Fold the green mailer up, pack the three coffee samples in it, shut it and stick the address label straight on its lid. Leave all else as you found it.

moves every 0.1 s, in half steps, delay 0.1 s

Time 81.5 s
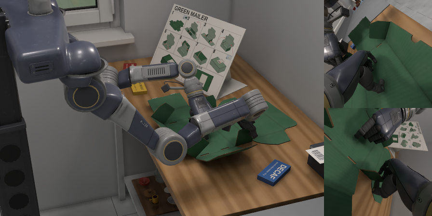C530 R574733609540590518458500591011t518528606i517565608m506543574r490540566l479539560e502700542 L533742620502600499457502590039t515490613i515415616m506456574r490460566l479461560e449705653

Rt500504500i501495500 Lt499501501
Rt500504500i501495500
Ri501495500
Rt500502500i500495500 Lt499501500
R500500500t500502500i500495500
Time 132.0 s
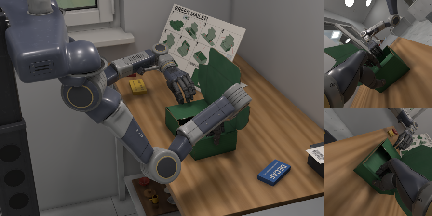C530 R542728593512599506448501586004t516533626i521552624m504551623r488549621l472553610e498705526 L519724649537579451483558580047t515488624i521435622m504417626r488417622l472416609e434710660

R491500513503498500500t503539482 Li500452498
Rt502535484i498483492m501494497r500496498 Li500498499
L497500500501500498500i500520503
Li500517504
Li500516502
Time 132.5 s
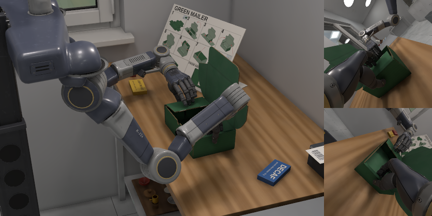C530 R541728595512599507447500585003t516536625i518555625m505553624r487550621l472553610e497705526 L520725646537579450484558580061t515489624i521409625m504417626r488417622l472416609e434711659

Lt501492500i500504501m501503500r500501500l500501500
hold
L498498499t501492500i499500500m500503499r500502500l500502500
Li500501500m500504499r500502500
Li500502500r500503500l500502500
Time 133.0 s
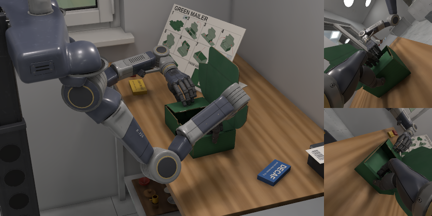C530 R541728595512599507447500585003t516536625i518555625m505553624r487550621l472553610e497705526 L519725647537579451484558580053t515484624i521413626m504419625r488418622l472417609e434711659

Lt500495500
Lt500495499i500502500m500503500r500502500l500502500
Lt500497499i500500499r500502500
L498496503t500499500
L497494505r500502500l500502500
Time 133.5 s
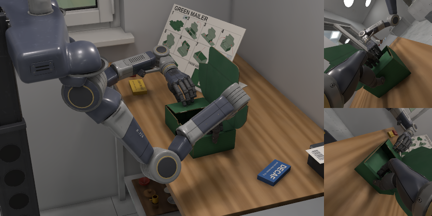C530 R541728595512599507447500585003t516536625i518555625m505553624r487550621l472553610e497705526 L519725647537579451484558580048t515482624i521415625m504421625r488422622l472420609e434711659

L497492505497500500500
L498494503m500502500
Lr500501500
Rt502534484i502482491m500493496 L500500497
L500502493
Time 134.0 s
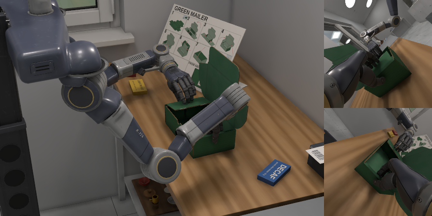C530 R541728595512599507447500585003t516536625i518555625m505553624r487550621l472553610e497705526 L519723648537578449484559579049t515482624i521414625m504422625r488423622l472421609e435710659

L500504493l501501500
Ri499484493 L499502494
hold
hold
hold
Rt500533485 L499504492511496508500
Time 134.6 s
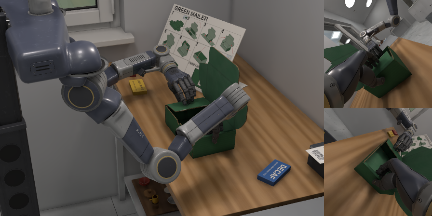C530 R541728595512599507448500585003t517536625i522555625m504553623r487550621l472553610e497705526 L519724647537578450484559579049t515482624i521414625m504422625r488424622l473422609e435710659

L499508484523492516500
L500510483528490520500t500501500i500501501m500501500r500499500l500499500
L500510486528490520500t500503500i500504500m500498500r500497500l500496500
L501510488530492517500t500504500i500505500m500497500r500496500l500495500
L503512490531496515500t501500500m501500500r500500499l500499500
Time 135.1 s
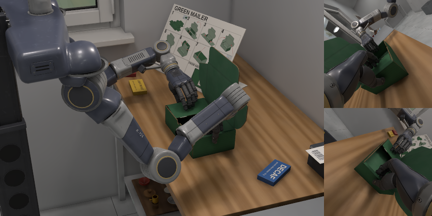C530 R541728595512599507448500585003t517535625i522555625m504553623r487550621l472553610e497705526 L519726645528591468471540587049t514484624i521415625m504423625r488423622l473421609e434711658

L503512492532496513500i500505500m501500500r500501500
L501512496532494513500t501495499i500502500m500501500r500504500l500504500
L500512497531494512500t500492499i500503500m500501500
L501512498529496511500t500492499m500502500r500503500l500503500
L501512498527498510500i500503500m500503500r500502500l500502500
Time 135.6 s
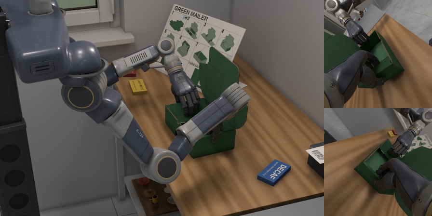C530 R541728595512599507448500585003t517535625i522555625m504553623r487550621l472553610e497705526 L520730644516599498463508593045t515482624i521421625m504421625r488424622l473422609e436710658

L500512500523498509500t500495500i500504500r500502500l500503500
L497514500518496506500t500494500i500504500m500503500r500502500
L497514500512498504500t501493499i500505500m500503500r500502500l500503500
L496512502t501492499i500505500m500504500r500503500l500503500
L497512505t501490498i500505499r500503500l500503500
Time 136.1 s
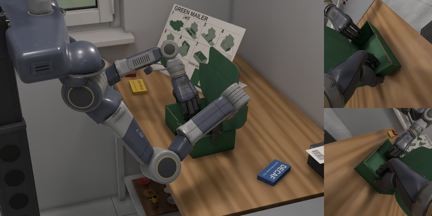C530 R541728595512599507448500585003t517535625i522555625m504553623r487550621l472553610e497705526 L520733645508598517461487591036t515477624i521426625m504425625r488427622l473425609e438709659

L497514505494500498500t501489498i500505499m500504499r500503500l500503500
Rt499533485i497483492r502495498 L495512504488502496500t501489498i500505499m500504499r500503500
L495510504486502495500t501489498i500505500l500502500
L495508504487502493500t501489498i500505500m500503500r500502500l500502500
Ri502481491 L497508505491502496500t501488497i500506499m500504500r500502500l500502500
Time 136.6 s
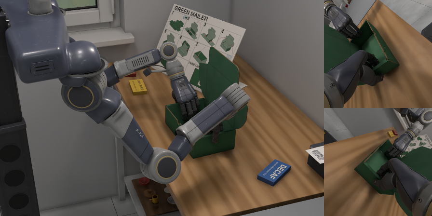C530 R541728594512599507447500585003t515536625i517555624m504553623r488550621l472553610e497705526 L519736646511599511462494592024t515470623i521431624m504431624r488432622l472430609e436710658

L497510505t501487496i500508498m500505499r500503500l500503500
L495514504497500500500t501486496i500509498m500506499r500503499
Ri498483492 L494518505t502485496i500510498r500504499
L495522507m500506499
L495526507t502484495i500511497m500507498
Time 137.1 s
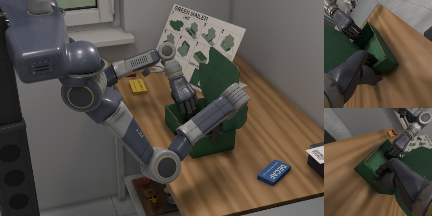C530 R541728595512599508448500585003t517535625i522555625m504553623r488550621l472553610e497705526 L519736647513599507462499593022t515468623i521431624m504431625r487433622l472433609e435710658

L495528507t502482494i500510498m500506499
L494532508t502481493
Lt502479493i499511498m500506499
L494528508
L494522508t503478492i500512497m500507498
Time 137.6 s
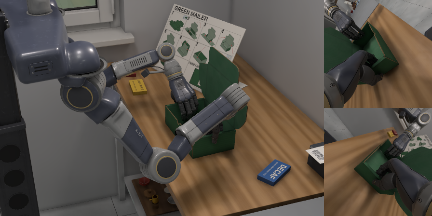C530 R541728595513599508448500585003t517535625i522555625m504553623r488550621l472553610e498705526 L519737647515599506463500593021t515468623i521431624m504431624r487433621l472433609e435711658

L494512508t503477491i500513497
L495504506
L495498507t503476490i500514496m501508498r500504499
L495498507
L497498505
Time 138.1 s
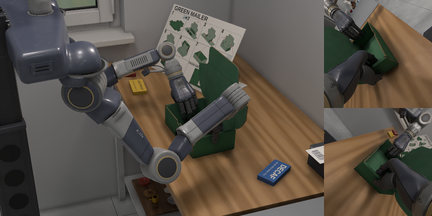C530 R541728595512599508447500585003t517536625i522555625m504553623r488550621l472553610e497705526 L518736648513599506463499593020t515466623i521431624m504431624r487433622l472433609e435710658

Lt503475490i499516496m500510498r501505499l500502500
hold
hold
hold
L498498503
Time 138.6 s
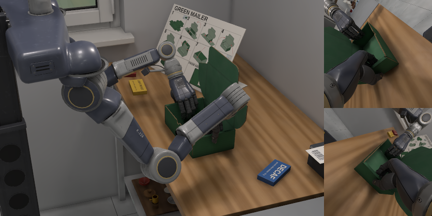C530 R541728595512599508447500585003t517536625i522555625m504553623r488550621l472553610e497705526 L518736648512599507463498593019t515466623i520432625m504432625r488433622l472435609e435710658

Lt503474489i500516496m501510497r500504499l500502500
hold
L497496500
L498496499t503474488i500514495m500509497r500504499l500502500
hold
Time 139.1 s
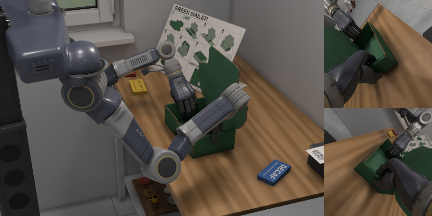C530 R541728595512599507448500585003t517536625i522555625m504553623r488550621l472553610e497705526 L518736648512599507462498593011t516463622i521437624m505436624r488436621l472436609e435710659

Rt498532486r500494497
Lt502479490i499510497m500506498r500502500l500501500
Li499511497
Lm500507498l500501500
Lt502478490i500512496r500503499l501502500
L500498497t502483493i500509497m500505498r500502499
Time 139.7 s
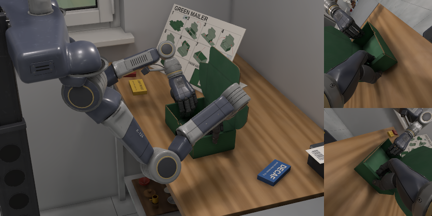C530 R542728594512599507448500585003t517535625i522555625m504552623r487549621l472553610e497705526 L518735648512599507462498592004t515459622i521441624m504440624r487439621l472439609e435710659

L501496498498502496500t500494498i500503499m500502499r500501500l501500500
L500496500496502492500t500501500i499499500m500499500r500499500l500498500
L500496500495502487500m500498500r500498500
L502494501496502482500i500499500
L500488503495504469500
L500482503496506458500t500497499m500502500
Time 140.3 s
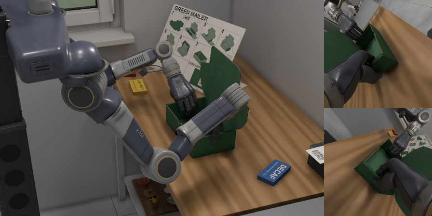C530 R542728594512599507448500585003t517535625i522555625m504552623r488549621l472553610e497705526 L519734649524597503464506593009t515463623i520439624m504438624r487437621l472437609e430713656

L498480503497508453500t500496499i500502500r500501500
L499482504498510452500t500495498i500503500
Rt498533485i498483492r501497498 L499482504498512452500t500494498
L500482503498512454500t499504501i500500501m500498501r500499501
L500490503498506472500t499499500i500499500m500499500
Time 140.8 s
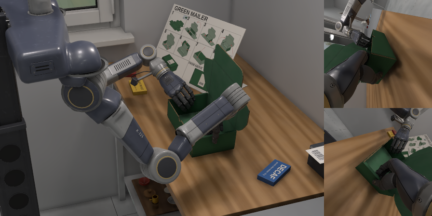C530 R541728595512599508448500585003t517535625i522555625m504552623r488548620l472553610e497705526 L521729650560580497478520595008t516464623i521441624m504440624r487438621l472435610e422718650

Lt499485495i500505498m500503499r500501500
Lt502472488i500512495m500507497r500504499
Lt503470486i500513495m500507497r501505498
Lt503472487i499510496l500503499
L497498498498502499500i499509497
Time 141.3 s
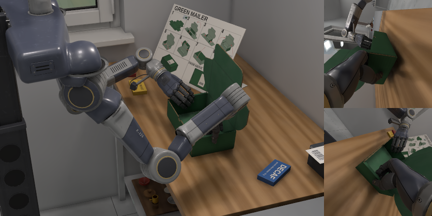C530 R541728595512599508448500585003t517535625i522555625m504552623r488548620l472553610e497705526 L522728650569572496482523596006t516464623i521444623m504442624r487439621l473435610e420719647

hold
Lr500502499
L497496500
hold
L497500500t502475489i500507497m501504498l499502500
Rt496533485i497482491 L497512500t502480492i500505499m501503500r500501500
L496524499t501483493i500503499m500502499
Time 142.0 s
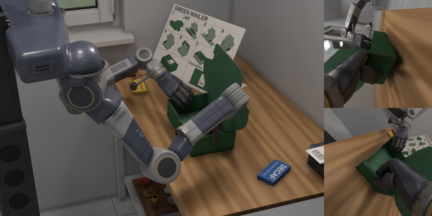C530 R541728595512599508448500585003t517535625i522555625m504552623r488548620l472553610e497705526 L522729650569572496482522596006t516464623i521444623m504442624r488439621l472435609e420719647

L497526500t501485495m500502500l499503500
Rt492534484i491485493m500497498r500499500 L499524502t501488496i500503499m500502499
L499520502t500490497
Ri492482491r500498499 L498516499t500489497i499505499m500504499l500503500
Rt494531486i497480490m501494497r501495497 L498520499t500490497
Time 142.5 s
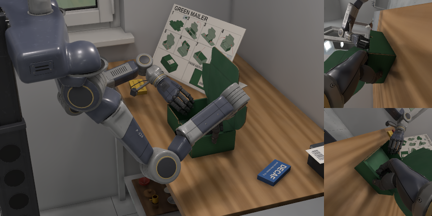C530 R541728594512599507448500585003t518536625i522556625m504553623r488549621l472553610e497705526 L521734650570571495483523596006t516462623i521442624m504441624r488439621l471436610e419719646

L498524499
L498524499t503491497i500504499l502504499
Lt503492497m500502499
hold
hold
L500516500t502494499i500503499l501502500
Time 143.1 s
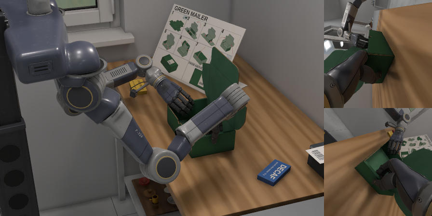C530 R541728594512599507448500585003t517536625i522556625m504553623r488549620l472553610e497705526 L521735650570572496482523596005t513462622i520442625m504441625r488439621l471437610e418720646

L500512500497504500500t501498500i500501500m500501500r500501500l500501500
L500510500t500501500i500499500m500499500r500499500l500499500
L502506501t500502500i500497500m500497500r500497500l500497500
L499502502497502500500t501502500i500496500m500496500r500495500
L497496500498502503500t501499500i499500500m500499500r500499500l500499500e501496513
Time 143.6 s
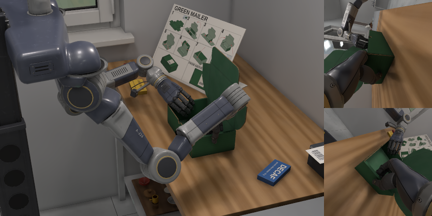C530 R541728595512599507448500585003t517536625i522556625m504553623r488549620l472553610e498705526 L521736650569572494483524596010t512465623i520440625m504439625r488437621l471435610e419719646

L500478500502498511500t501504500i500496500m500495500r500496500l500495500
L501458498505492521500t501506500i500495500l501495500
L499448494504490532500t501511501i501490501m500492501r500493500l501492499
L496450495504490542500t501509501m500494501l501495499
L495456497502492548500t501506501
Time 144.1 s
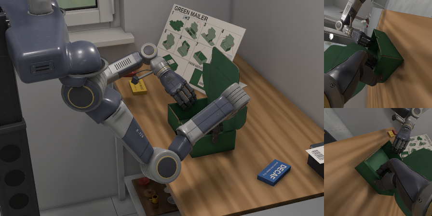C530 R541728595512599507448500585003t517536625i522556625m504553623r488549620l472553610e497705526 L521727650553585500473517595026t514473624i521432625m504432625r488431621l472428609e423717652

L495464497499494553500l501499500
Rt494531486i498479490m500493497r501496498 L492468497499494553500l501500500
Rt497523491i498484493m500495498r501497499 L490470503499494549500t501501500
Rt498508498i500494498m500498499r500499500 L487484515501496533500
R497500498500502500500t500499500i501501500m500501500r500501500l500501500 L486500522500498514500
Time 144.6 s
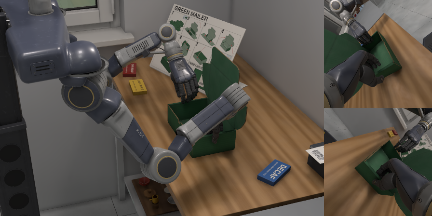C530 R541728595512599507448500585003t517536625i520556625m504553623r488549621l472553610e497705526 L518719650509600502463501593033t515477624i521429626m504429625r488429621l473426609e440705664

R497500498500506500500t500498500i501502500m500502500r500502500l500503500 L490516517
R498500496500508500500t500497500i500504500m500503500r500504500l500504500 L495526506
R497500493500508500500t500497500i500504500m500504500r500504500l500505500 L497530500
R499500494500508500500t499489499i500513500m501509500r499521502l501514500 L499538502i500499500
Rt499489499i500516500m501516501r499518500l500513500 L498530503m501498501
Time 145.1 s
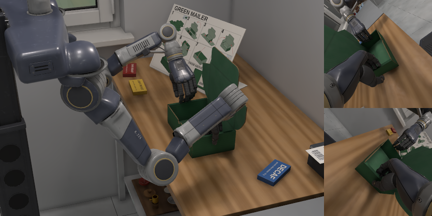C530 R541728593513599506453500589016t517530625i521563625m504559624r488558622l472560610e496706525 L516721653507600500463503593031t515478624i521431625m504431624r488429621l473426609e440704665

Rt499492499i500513500m501518501r500513499 L497520505i500497501m501496502
Ri500503500m500509501r500505499l500507499 L497518505
Rt499500500i500497500m499501501 L498518503505500503500i500497501m501496503
Rr500501501 Lm500496503
Li500497501m500496503
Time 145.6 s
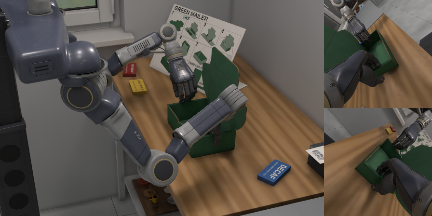C530 R541728593513599506454500589035t515522624i521572625m504573625r487572621l473573609e496706525 L516721653506600500463502593033t515478624i521429625m504430624r488429621l473426609e440704665

Rm500499500 Lm500496503
hold
R500500503 L497518500i500497501m500496503
Li500497502m500495504
hold
R499500502
hold
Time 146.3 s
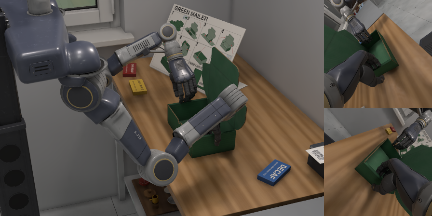C530 R541728594513599506454500589034t515522625i521571625m504572625r487572622l473574609e496706526 L516721653507600501463502593033t515478624i521429626m504430625r488429621l473426609e440704665

hold
R500458497t500495500i500505500m500505500r500505500l500505500e517486493 L493490510502498504500t500505500i500491500m500489503r500495500l500495500
R500418490504504498500t500496500i500504500m500504500r500504500l500504500 L486464522502494504500t500503500r500496500l500497500
R503424468510512493500t500488500i500512500m500511500r500511500l500511500 L472458542502478501500t500511500i500488498m500486499r500489500l500490500
R504452444515520489500t500482500i500518500m500517500r500515500l501513500 L454470561502462501500t500517500i500486499m500487498r500485501l500485499
R505472425519528484500t500482500i500518500m500517500r500516500l501514499 L445484574500452500500t500519500i500486499m500487497r500484501l500484498
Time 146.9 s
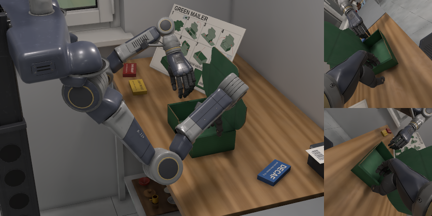C530 R542716591515598509458498590044t515517625i521577625m504577626r487577622l472579609e498705523 L514716659505600502455501590048t515482624i521420626m504418628r488423621l472421609e439703667

R508482420523532482500r500512500 L441492578499448502500m500493499r500488500
R512488425523534485500l499506498 L444498578499448502500l500496498
R518492434521536488500 L450500573499452502500r500497499
R522496449519538494500 L458500561499460502500e467510501
R526500464517542500500 L464500550499468502500
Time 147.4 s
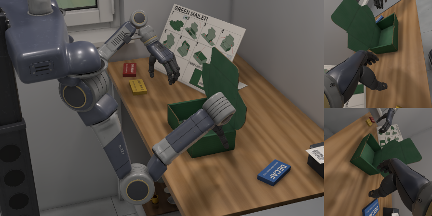C530 R547710570535591522489481598080t515499625i521594625m504594626r487595622l472596607e477716517 L498713681503600502417501556080t515501624i521406625m504406626r488406622l473407608e425710667

R531504481516546509500 L473504537499476502500
R535506493517550514500 L479504529500480500500
R536508498517550514500 L483504524500482500500
R536506498517550514500 L481504523500484500500
R536506498518552516500 L481506523500486500500
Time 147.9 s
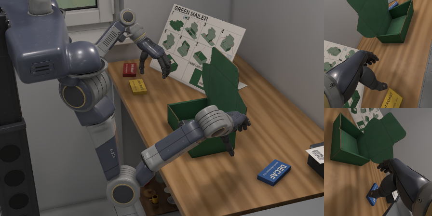C530 R556712566535591520535467588080t515499625i521594625m504594626r487595622l472596607e471719521 L491715691502600501407501537080t515501624i521406625m504406626r488405621l473408608e421711666

R536506501517552514500 L481506523500484500500
R536508501516550516500 L482504522499484502500
R537508500517550517500 L484504523500484500500
R537506500518552516500 L484504523500484500500
R537506500517552514500 L482504522500484500500
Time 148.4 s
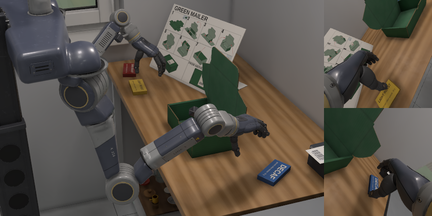C530 R565714566530593519573465558080t515499625i521594625m504594626r487595622l472596607e471719524 L487716697501600501403501524080t515501624i521406625m504406626r488405621l473408608e419712664

R537508500517550514500 L482504522500484500500
R537508500517550514500 L481504523500484500500
R537506500517552517500 L481504523499484502500
R537506500517552517500e538484512 L484504523499486502500
R537506500517552514500 L484506523500486500500
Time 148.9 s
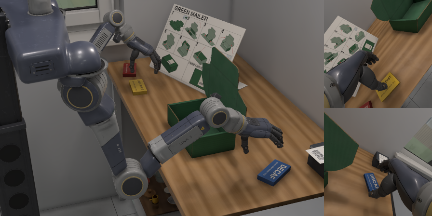C530 R577716567524595521596474506080t515499625i521594625m504594626r487595622l472596607e479716529 L482718704501600500400501507080t515501624i521406625m504406626r488405621l473408608e417713663

R536508498517552514500 L481506523500484500500
R536508498518552516500 L481504523500484500500
R536506498518552516500 L482504522500484500500
R536506498517550517500 L482504522500484500500
R533506499516546516500 L483502520500486500500
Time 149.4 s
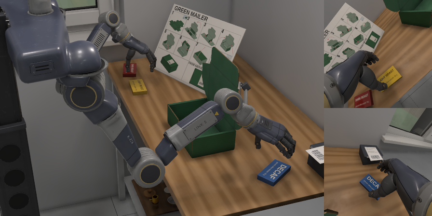C530 R588719567521594526589492456080t515499625i521594625m504594626r487595622l472596607e491710536 L477719711501600500400501492080t515501624i521406625m504406626r488405621l473408608e415714662

R521502498510530510500 L489502512500490500500
R506500499
L498498499502500501500
hold
hold
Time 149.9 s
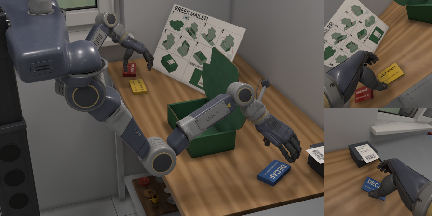C530 R591720567520594528580500440080t515499625i521594625m504594626r487595622l472596607e495707539 L476720713500600500401500486080t515501624i521406625m504406626r488405621l473408608e415714662

hold
R500500497
R498500496
R498498496
hold
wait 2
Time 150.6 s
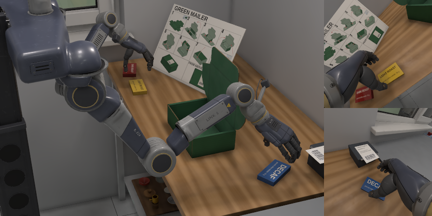C530 R591720567520594528580500440080t515499625i521594625m504594626r487595622l472596607e495707538 L476720713500600500401500487080t515501624i521406625m504406626r488405621l473408608e415714662

R492534497500506500500t500502500i500498500r500499499l500499500 L497534493500494500500t500499500i500501500r500501500l499497499
R486568495500510500500t500507501i499495501m500498500r500497499l500497501 L499566487500488500500t500497500i500503500m500503499r500503500l499499500
R485576497500510500500t500502500i500498500m500499500 L499572487500488500500t500493501i500504501m500501500
R490564497501508498500t500512501i500494501m500496500 L499562492500490500500t500498500i500502500m500502500
R494554498t500499499i500500499m500499499 L499554494
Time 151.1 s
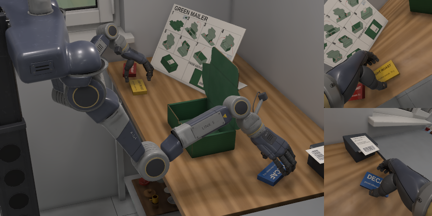C530 R589733566522594526576500435073t515503625i521591626m504593626r487592621l472593607e490710538 L476733711500600500402500479074t515497625i521409626m504407625r488408621l472407608e413718654

R498542499t500505500i500497500m500498500 L500544497
R498524499t500494499i500503499m500501500 L498524499
Ri500502500
Rr500500501 L498502499
Rt500503500i500495500m500496500r499494501l501491502 Lt500495500i500506500m500504500r500505500l501504501
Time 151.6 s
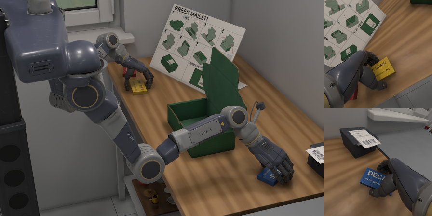C530 R589739566524594526576499435073t515503625i521591625m504591625r488592620l472593608e487712538 L476740711500600500402500478074t515498624i521409625m504408625r488408621l472407608e412719649

Rt500511500i500488500m500488500r499486501l501490502 Lt500487500i500513500m500512500r500513500l501512501
Rt500512500i500488500m500488500 Li500513500
Rt500510500i500495500m500489500l500495500 Lt500489500i500506500m500512500r500506500l500505500
Rt500498500m500495500r499494500l500496500 Lt500501500i500499500m500505500r500505500l499504500
Rt501510499i500494499m500498499r499491500l500495500 L498502499500500500500i500499500m500505500r500500501
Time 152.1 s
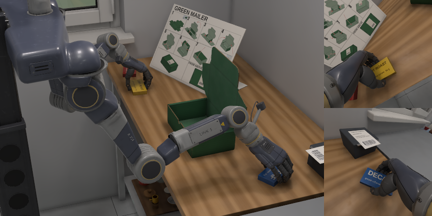C530 R590739565524594525576498435055t515511625i521581625m504580626r488585621l473582609e487712538 L476740711500600500402500478055t515490624i521420625m504419625r488419621l473418609e412719649

Rt501524496i500487498m500495498 Lt500494500i500504500m500501500r500501500l500504500
Rt502535493i499483498m500493498 Lt501479498i499511499m500504499r500502500
Rt502533493i499483498m500492498r499493501l500499500 Lt502467494i499516498m500506499r500504499
Rt502534492i499480497m501489498r499492501 Lt502465492i499517497m500508498r500505499l500501500
Rm501488498 Lt502465492i500519497m500510498l500503500
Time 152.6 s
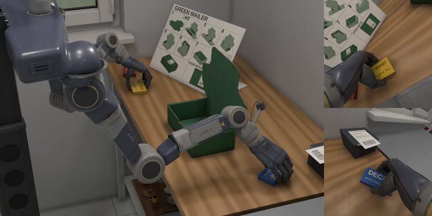C530 R590739565524594525576498435052t516514624i521581625m503581625r488582621l473579609e487712538 L476740711500600500402500478052t515488624i521421625m504420625r487420622l472422609e412719649

Rt501532492
Rt501531493 Lt502467492
Rt500529494i500481497m500489498 Lt501469493i500518497
Rt500527494i500482497m500490498 Lt501471494i500517497m500509498
R494504501t500524495i500484497m500491498 L498496499t500474496i500515498m500508499r500504500
R488466496t499523496i500485498 L498466499t500476496
R481424492t499522496i500486498m501492498r500499499e513494495 L500432500t500477496i499514498m500507499
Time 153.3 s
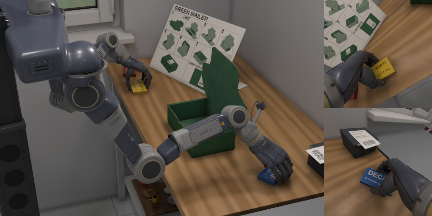C530 R589738566523594525576499435052t515512624i521580625m504580625r488579622l473579609e487712538 L476739711500600500402500478052t515488624i521421625m504420625r487420622l472425609e412719649

R471402492502494501500m501493499r500499499e513492492 L501420496i499513498
R459412495500486500500t500524496e505498494 L503428492t500477497
R439432503500476500500t500526495i500486498r500499500e485508490 L509442487500498500500t500475496i500514498
R421452510502466501500t500528495i500485498m500492499 L514456483
R410464516502458501500 L520466480500498500500t500472495i500515498m501508499r501504499
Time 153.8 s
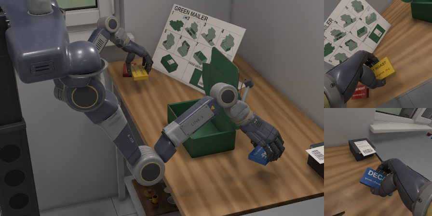C530 R577717566519594529584499445052t515512624i521580625m504580625r488580622l473579609e487712536 L477721709500600500403500477052t515488624i521421625m504421625r487421622l472425609e415716657

R403472522499456502500 L522472479500496500500
R406478531499456502500 L521476478
R416484541500458500500 L521480478500498500500m500508498
R428488556500462500500 L522482476500496500500
R438492569502464501500 L523486475e505498506
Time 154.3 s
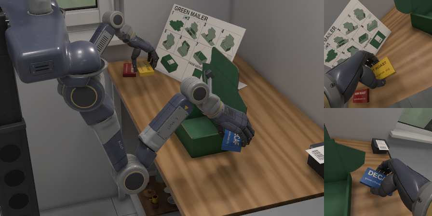C530 R553711575507594533598499482052t515512624i521580625m504580626r488580622l473579609e476718533 L484715704500600500403500474052t515488624i521421625m504421625r488421622l472425609e418715659

R449498581502468501500t501526495 L524492473500498500500t500473495m500507498
R457502590500472500500 L523494472498496499500
R463502596500474500500 L523494472
R463502599500474500500 L521496471500498500500
R465504600500474500500 L521496471501496498500
